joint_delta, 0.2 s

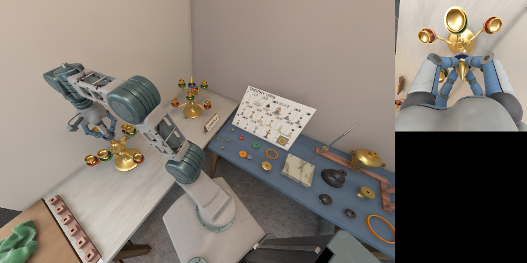R joints -11 -21 21 79 0 80 26, 574 257 1054, 1 1 -100, 99 12 1, 27, tips 0 -21 157, 24 0 158, 0 25 158, -22 0 157. Torso joints 583. Base. Head -33 51. Camera 4 122 1550, 53 -34 -77, -54 -84 0

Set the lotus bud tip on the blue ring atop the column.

R500500500501500499500511t500492500i507500500m500507500r492500500 B500500500 E500500
